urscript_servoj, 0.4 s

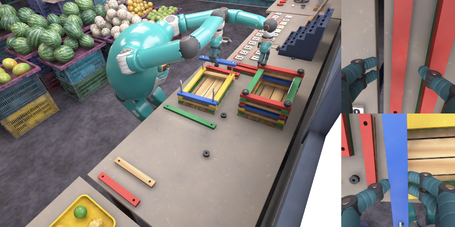R joints 136 27 -76 87 -73 92 4, 428 111 944, 1 0 -100, -7 -100 0, 22, tips 0 -19 144, 12 20 146, -12 20 145. L joints 114 59 -78 58 -84 90 -74, 662 294 851, 0 1 -100, -15 -99 -1, 62, tips 0 40 145, 12 -39 146, -12 -39 146. Torso joints 356. Base. Camera 745 -940 1585, -39 61 -69, 89 45 -10
servoj([2.3685, 0.4659, -1.3307, 1.5125, -1.2796, 1.5996, 0.0748]) # right
rq_move(211) # right
set_thumb([0.000, -0.019, 0.144]) # right
set_index([0.012, 0.020, 0.146]) # right
set_middle([-0.012, 0.020, 0.145]) # right
servoj([1.9837, 1.0292, -1.3626, 1.0105, -1.4741, 1.5691, -1.2938]) # left
rq_move(130) # left
set_thumb([0.000, 0.040, 0.145]) # left
set_index([0.012, -0.039, 0.146]) # left
set_middle([-0.012, -0.039, 0.146]) # left
set_torso([0.356])
set_base([0.000, 0.000, 0.0000])

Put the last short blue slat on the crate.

servoj([2.3418, 0.4408, -1.3634, 1.5160, -1.3123, 1.5837, 0.0855]) # right
rq_move(241) # right
set_thumb([0.000, 0.005, 0.133]) # right
set_index([0.012, -0.001, 0.138]) # right
set_middle([-0.012, 0.000, 0.138]) # right
servoj([1.9837, 1.0287, -1.3627, 1.0097, -1.4741, 1.5692, -1.2941]) # left
set_middle([-0.012, -0.038, 0.146]) # left
